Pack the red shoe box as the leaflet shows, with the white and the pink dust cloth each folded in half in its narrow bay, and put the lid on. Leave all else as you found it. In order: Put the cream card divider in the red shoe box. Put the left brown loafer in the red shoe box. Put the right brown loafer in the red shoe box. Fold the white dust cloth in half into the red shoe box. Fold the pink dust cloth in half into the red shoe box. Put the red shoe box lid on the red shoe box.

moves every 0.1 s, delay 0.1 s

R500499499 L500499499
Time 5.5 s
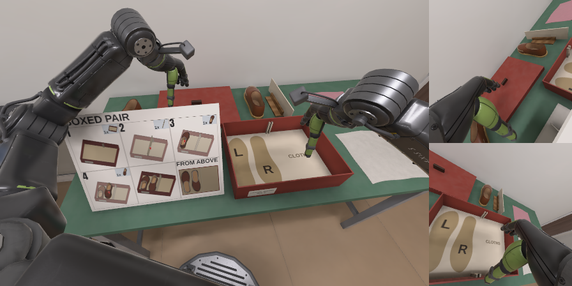C550 R564586330499600500526500597096t515488623i521606624m504606625r487607622l472604602e618568267 L471578369500600500475500403096t515512623i521394624m504394625r487393622l472396602e406565312 E515549

R500496499 L500496499
R500489499e500491500 L500489499e501491501
R500481499e500482500 L500480499e501482500
R500475499e500477500 L501475499e501477500
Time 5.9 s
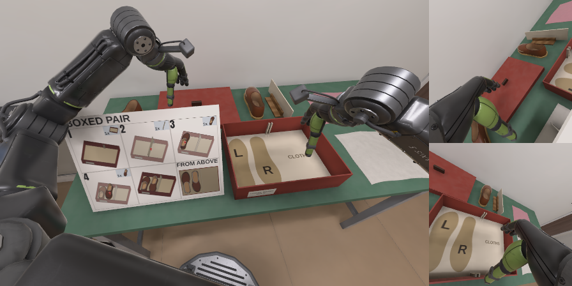C550 R564585330499600500526500597096t515488623i521606624m504606625r487607622l472604602e617569268 L471577369500600500475500403096t515512623i521394624m504394625r487393622l472396602e406566312 E515549

R500475498e500477500 L501475498e501477501
R500476498e500477500 L500475498e501477501
R500480499e500480499 L500479499e500479500
R500487499e500486499 L500487499e499486499
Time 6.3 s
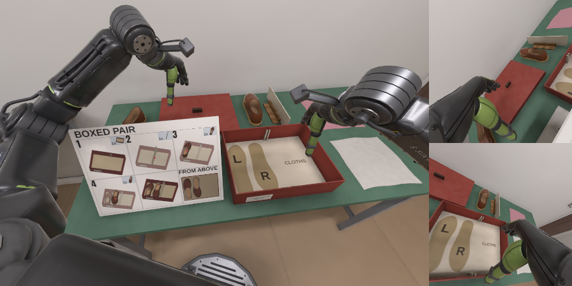C550 R563585330499600500526500597096t515488623i521606624m504606625r487607622l472604602e617569268 L471576369500600500475500403096t515512623i521394624m504394625r487393622l472396602e406565312 E515549

hold
hold
hold
hold
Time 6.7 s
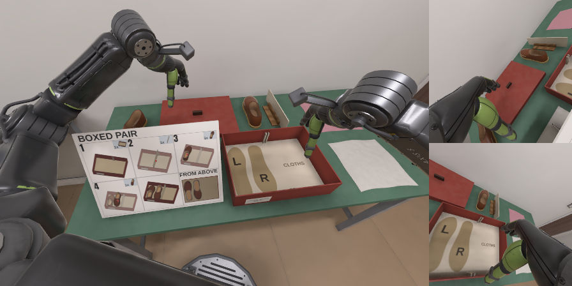C550 R563586330499600500526500597096t515488623i521606624m504606625r487607622l472604602e617568267 L471578369500600500475500403096t515512623i521394624m504394625r487393622l472396602e405565312 E515549

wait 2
R499500499500500501500
R498501498499499502500
R496502496499499504500
R494502495498499506500e503499497
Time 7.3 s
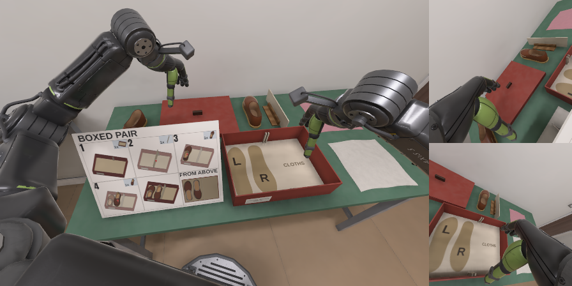C550 R563586330498600499525501597096t515488623i521606624m504606625r487607622l472604602e617568267 L471578369500600500475500403096t515512623i521394624m504394625r487393622l472396602e406565312 E515549

R491503495498498507500e504497496
R489503494497498509500e505497495
R487504492496497511500e504500494
R485504490495497513500e505500493
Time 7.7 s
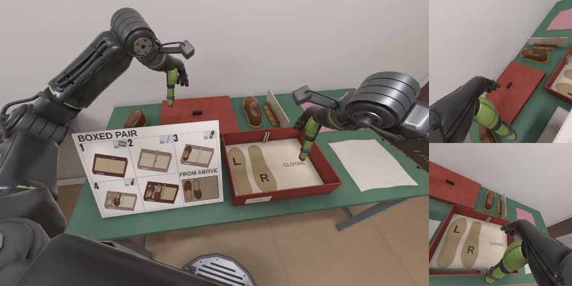C550 R559588328487599496522507597096t515488623i521606624m504606625r487607622l472604602e619567265 L471577369500600500475500403096t515512623i521394624m504394625r487393622l472396602e406565312 E515549

R483502489494498516500e506499492
R482501488494499517500e505501492
R480498486493499519500e505501491
R479495485492500522500e507498489
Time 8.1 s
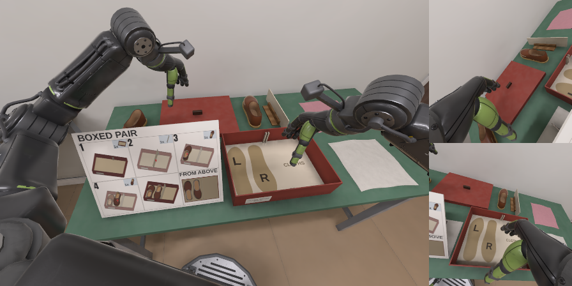C550 R550589323466593487516520597096t515488623i521606624m504606625r487607622l472604602e621567262 L471577369500600500475500403096t515512623i521394624m504394625r487393622l472396602e406565312 E515549

R478492485491501524500e507499488
R478487484489503525500e507500488
R479482485488504527500e507497488
R481478487487506529500e508498486
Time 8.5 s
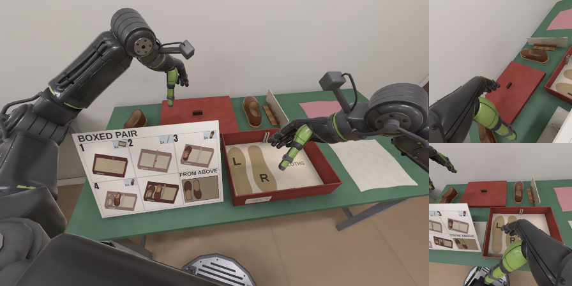C550 R539585317436573475507537592096t515488623i521606624m504606625r487607622l472604602e624567257 L471578369500600500475500403096t515512623i521394624m504394625r487393622l472396602e406565312 E515549

R484471490486508531500e508499484
R488466493484510533500e507498484
R493462498483511534500e507497484
R499459503482513534500e508498482
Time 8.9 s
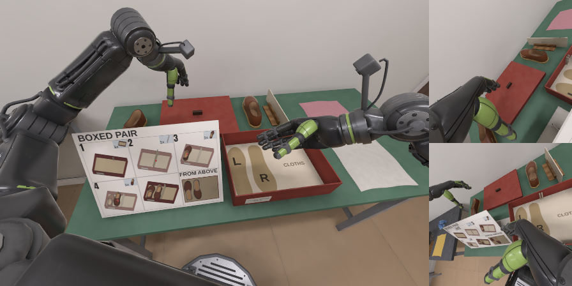C550 R531571312409530473495557582096t515488623i521606624m504606625r487607622l472604602e628566251 L471577369500600500475500403096t515512623i521394624m504394625r487393622l472396602e406565312 E515549

R508458510480516535500e507497482
R516458516478518536500e507498481
R526460521478519537500e506498481
R536465526477521537500e505496482
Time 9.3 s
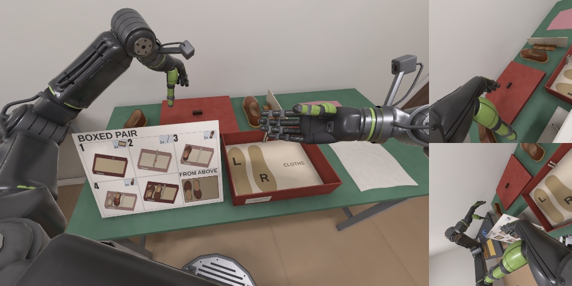C550 R534551318404473495477572565096t515488623i521606624m504606625r487607622l472604602e631564243 L471578369500600500475500403096t515512623i521394624m504394625r487393622l472396602e406565312 E515549

R546472530475523537500e505495481
R555478531475525537500e504495481
R562486528477528536500e504495479
R563493522480529533500
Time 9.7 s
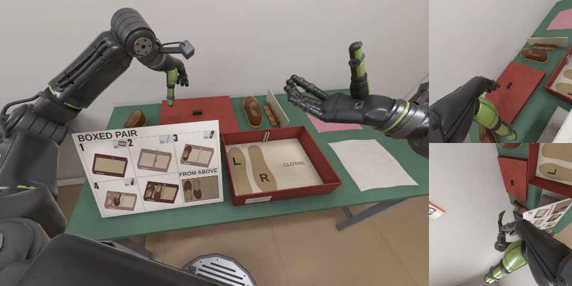C550 R555537333437434542455574549096t515488623i521606624m504606625r487607622l472604602e633562234 L471577369500600500475500403096t515512623i521394624m504394625r487393622l472396602e405565312 E515549

R557499512483528528500
R551501502487527522500e501494484
R547505495488527518500e502495483
R544510489488527516500e501495485
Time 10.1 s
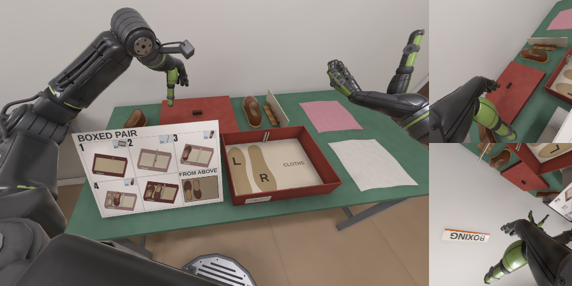C550 R583536340493434575445565553096t515488623i521606624m504606625r487607622l472604602e635559225 L471578369500600500475500403096t515512623i521394624m504394625r487393622l472396602e405565312 E515549

R543514483488527514500
R543518479486527514500
R543525476484527517500
R544531478482527523500
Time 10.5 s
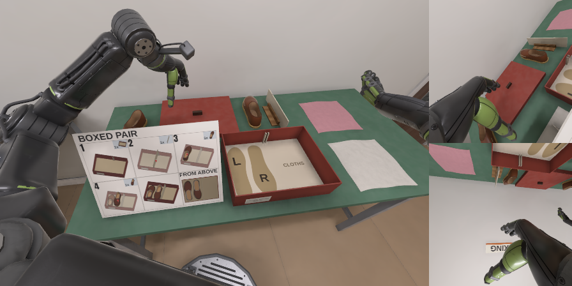C550 R605544334538453580454565560096t515488623i521606624m504606625r487607622l472604602e635556218 L471578369500600500475500403096t515512623i521394624m504394625r487393622l472396602e405565312 E515549

R540536485482524529500
R530535494484520533500
R519531500487517534500
R510527502488514533500
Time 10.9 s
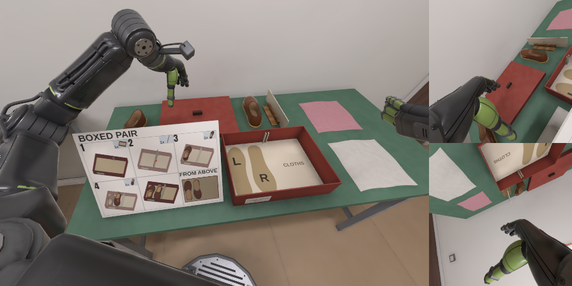C550 R623561328575498567448561560096t515488623i521606624m504606625r487607622l472604602e635556218 L471578370500600500475500403096t515512623i521394624m504394625r487393622l472396602e405565313 E515549

R503524501488513532500e501498516
R497519499489512531500
R492514498490511529500
R488511498490509528500
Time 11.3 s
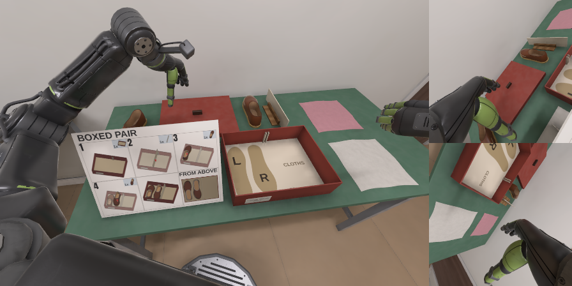C550 R625574327575546547435543562096t515488623i521606624m504606625r487607622l472604602e635555225 L471577369500600500475500403096t515512623i521394624m504394625r487393622l472396602e405565312 E515549

R486507498490508527500e499496514
R484504497490508525500
R482500497491507523500
R482497497491505521500
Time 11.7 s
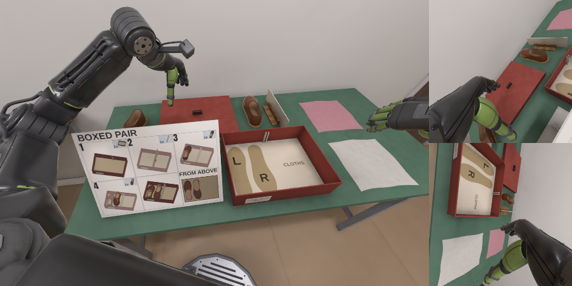C550 R619579326554579528429525566096t515488623i521606624m504606625r487607622l472604602e634554230 L471577369500600500475500403096t515512623i521394624m504394625r487393622l472396602e405565312 E515549

R483494497492504520500e498498512
R483492497492504518500e499495509
R484491497493504516500
R486491497494503515500
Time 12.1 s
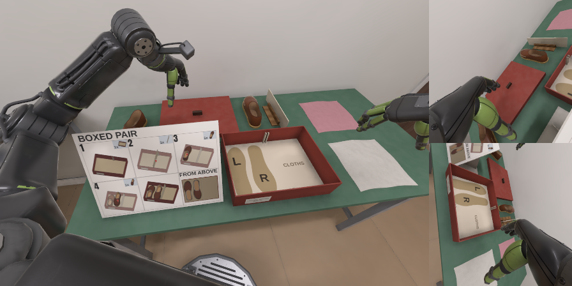C550 R610578324528595514428512568096t515488623i521606624m504606625r487607622l472604602e634553235 L471578369500600500475500403096t515512623i521394624m504394625r487393622l472396602e405565312 E515549

R487490497495502513500
R488491498495501511500
R490491498496501509500
R493493498497501507500e500496504
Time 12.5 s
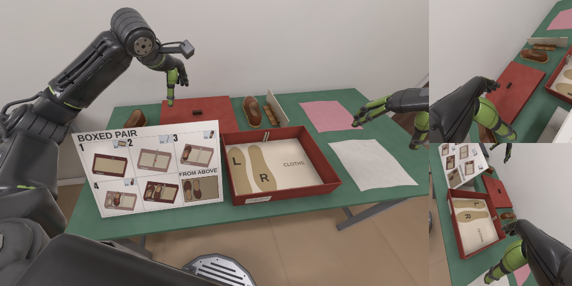C550 R604575323509599504428504570096t515488623i521606624m504606625r487607622l472604602e633553238 L471577369500600500475500403096t515512623i521394624m504394625r487393622l472396602e405565312 E515549

R494494498497500505500
R496495498498500504500
hold
hold
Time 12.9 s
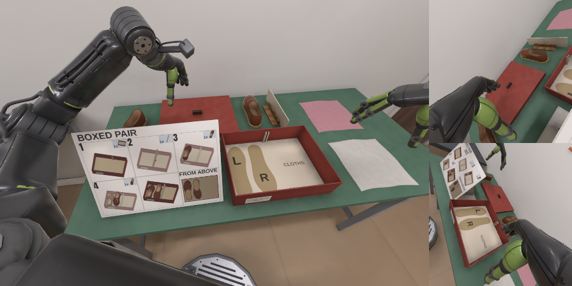C550 R601572323500600500429500570096t515488623i521606624m504606625r487607622l472604602e633551239 L471577369500600500475500403096t515512623i521394624m504394625r487393622l472396602e405564312 E515549

hold
hold
hold
R499498498
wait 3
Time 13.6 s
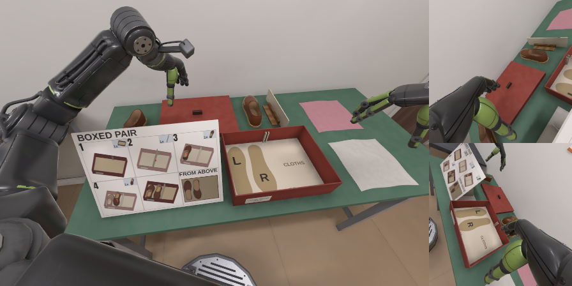C550 R601572322500600500429500570096t515488623i521606624m504606625r487607622l472604602e633551239 L471577369500600500475500403096t515512623i521394624m504394625r487393622l472396602e405565312 E515549

R492510506501499500500t500509501i500491501m500491500r500491500l500493504 L494492491
R485523514501498501500t500512501i500488501m500488500r500488500l500491505 L489485481
R480531520501496502500t500513501i500486501m500488500r500488500l501491504 L483479473
R479535523502496501500t500512500i500489500m500488500r500488500l501490504 L479477468
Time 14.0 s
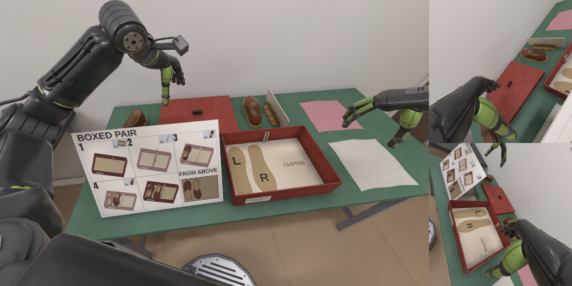C550 R597579327499600501427499569083t515498624i521595625m504597625r488597622l472597606e632553241 L468573364500600500475500403096t515512623i521394624m504394625r487393622l472396602e403563311 E515549

R478537523502496501500t500513500i500488500m500488500r500488500l500492503 L477485464
R478536523502496502500t500512500i500489500m500488500r500488500l500485502 L476496461e472492474
R478537524502495502500t500512500i500489500m500488500r500488500l500487500 L476508461e468492466
R479536524502495501500t500511500i500490500m500488500r500489500l500490499 L479517465
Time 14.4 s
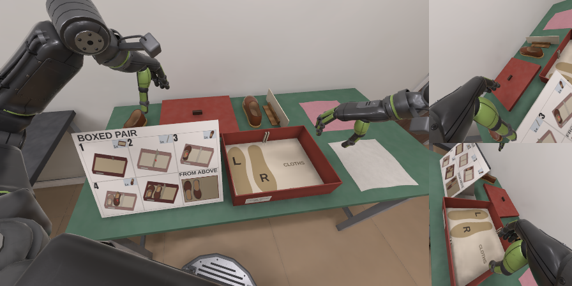C550 R587595337496600502423495563055t515512624i521581626m504583625r488583622l473582610e629561250 L459569349500600501475501403096t515512623i521394624m504394625r487393622l472396602e393560302 E515549

R479537523502496501500t500509499i500495499m500498499r500494500l500498499 L484518472
R479536523502496501500t500501500i500496500m500496500r500496500l500498500 L489512480499501500500
R482532520502497501500t500502500i500497500m500498500l500498500 L494506489
R486525516502497501500t501518496i500488498m500492499e486510517
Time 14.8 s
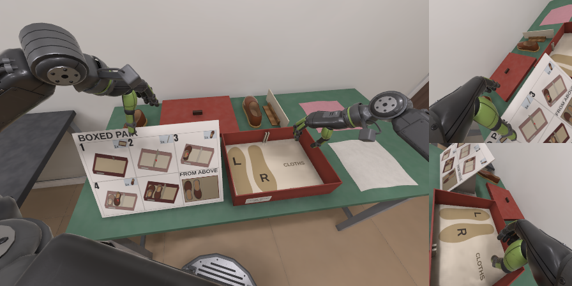C550 R578612348494600504419493558039t515520624i521573625m504575625r488574622l472576609e622569261 L453576338500600500475500403096t515512623i521394624m504394625r487393622l472396602e381557287 E515549

R493513509t500501500i500499500m500498500
hold
Ri500506501
hold
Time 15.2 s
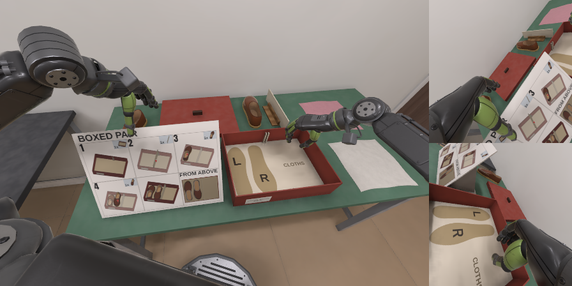C550 R575617352493600505418492556033t515524624i521571625m504572625r488573622l472575609e618572265 L452576338500600500474500403096t515512623i521394624m504394625r487393622l472396602e380556285 E515549

hold
R500499499
hold
hold
L500498498
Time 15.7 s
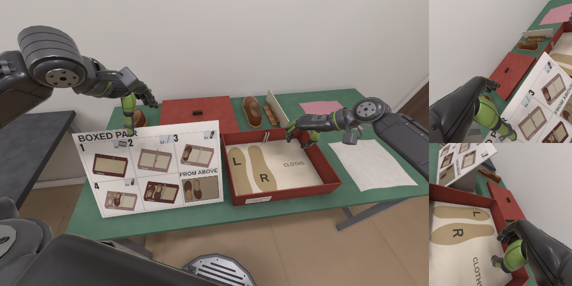C550 R575617352493600505418492556036t515521624i521572625m504572625r488573622l472575609e618572265 L452576338500600500474500403096t515512623i521394624m504394625r487393622l472396602e381557286 E515549

hold
hold
hold
B500499501
B502494505
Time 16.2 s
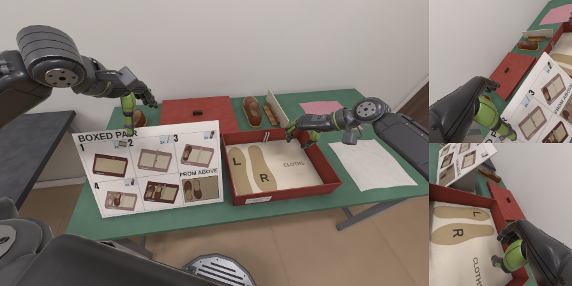C550 R575617352493600505418492556036t515521624i521572625m504572625r488573622l472575609e618572265 L452576338500600500474500403096t515512623i521394624m504394625r487393622l472396602e380556286 E515549

B504487511
B506481516
B508475521
B510469526
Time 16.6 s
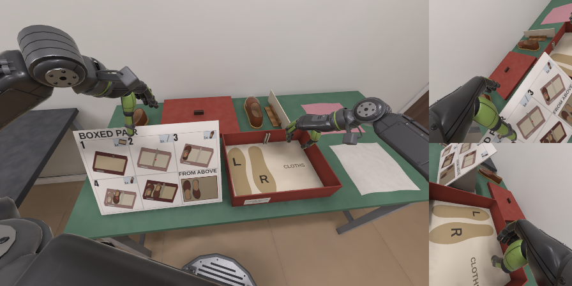C550 R575617352494600505418492556036t515521624i521572625m504572625r488573622l472575609e620572265 L453576338500600500474500403096t515512623i521394624m504394625r487393622l472396602e382557286 E515549

B512463532
B513458536
B515452540
B517448544
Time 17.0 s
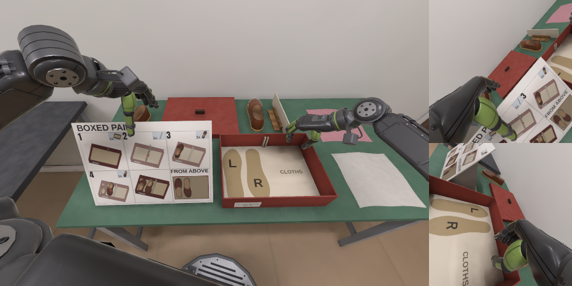C550 R575617352493600505418492556036t515521624i521572625m504572625r488573622l472575609e619572265 L453576338500600500474500403096t515512623i521394624m504394625r487393622l472396602e381557286 E515549

B519445548
B520441551
B521438552
B522436555
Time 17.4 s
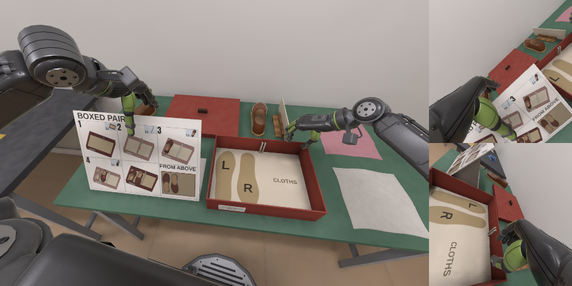C550 R575617352493600505418492556036t515521624i521572625m504572625r488573622l472575609e618572265 L453576338500600500474500403096t515512623i521394624m504394625r487393622l472396602e381557286 E515549

B522435556
B523434557
B523433558
B523433557
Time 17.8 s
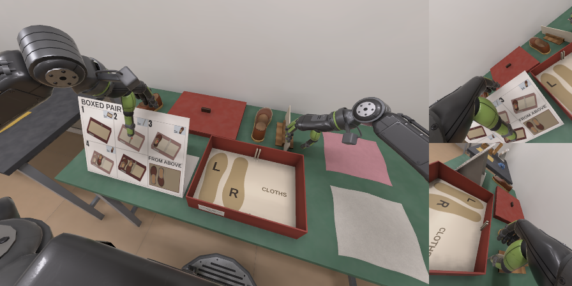C550 R575617352493600505418492556036t515521624i521572625m504572625r488573622l472575609e618572265 L452576338500600500474500403096t515512623i521394624m504394625r487393622l472396602e381557286 E515549

B523433557
B522436555
B522437554
B521440551
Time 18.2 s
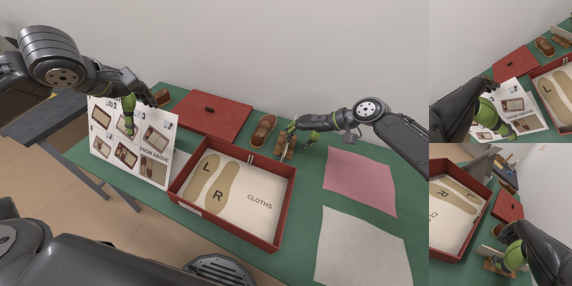C550 R575617352493600505418491556036t515521624i521572625m504572625r488573622l472575609e618572265 L452576338500600500474500403096t515512623i521394624m504394625r487393622l472396602e380557286 E515549

B519443549
B517448545
R498498499500500500500 B516452542
R498498499 B515456538
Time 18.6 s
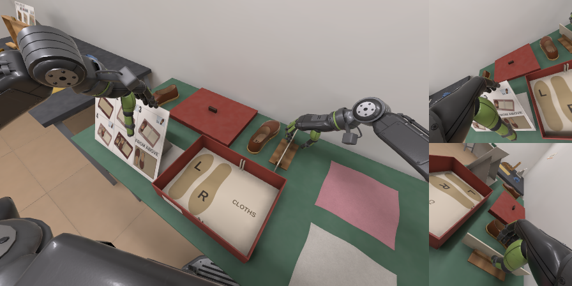C550 R574617352493600505418491556036t515521624i521572625m504572625r488573622l472575609e617572265 L452576338500600500474500403096t515512623i521394624m504394625r487393622l472396602e380556286 E515549

B513461533
R499499499 B510466528
B508472523
B507479518
